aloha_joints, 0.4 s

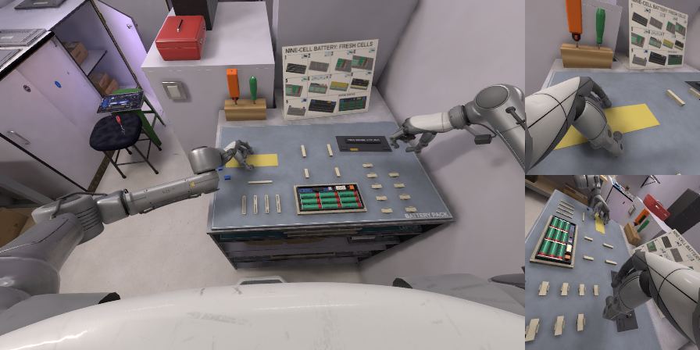R joints 12 64 -1 99 94 -78 -47, 545 -492 147, 0 0 -100, 50 87 0, 10, tips 17 32 122, 18 69 124, 7 47 80, -11 43 71. L joints 35 38 -68 98 12 -32 103, 619 14 23, -2 -68 -73, -100 0 3, 35, tips 14 -15 125, 17 -86 127, 7 -47 80, -11 -43 71. Torso joints 826. Base. Camera 124 -5 662, 55 -2 -84, -4 -100 0
[0.614, 0.664, -1.184, 1.718, 0.214, -0.552, 1.801, 0.34, 0.014, -0.015, 0.125, 0.017, -0.086, 0.127, 0.007, -0.047, 0.080, -0.011, -0.043, 0.071, 0.215, 1.126, -0.021, 1.729, 1.636, -1.369, -0.821, 0.09, 0.017, 0.032, 0.122, 0.018, 0.069, 0.124, 0.007, 0.047, 0.080, -0.011, 0.043, 0.071, 0.826, 0.000, 0.000, 0.000]

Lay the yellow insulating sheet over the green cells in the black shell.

[0.610, 0.660, -1.185, 1.710, 0.208, -0.549, 1.799, 0.16, 0.016, -0.046, 0.117, 0.021, -0.057, 0.116, 0.007, -0.047, 0.076, -0.011, -0.043, 0.068, 0.216, 1.126, -0.022, 1.728, 1.636, -1.370, -0.821, 0.09, 0.017, 0.033, 0.122, 0.018, 0.069, 0.124, 0.007, 0.047, 0.080, -0.011, 0.043, 0.070, 0.826, 0.000, 0.000, 0.000]
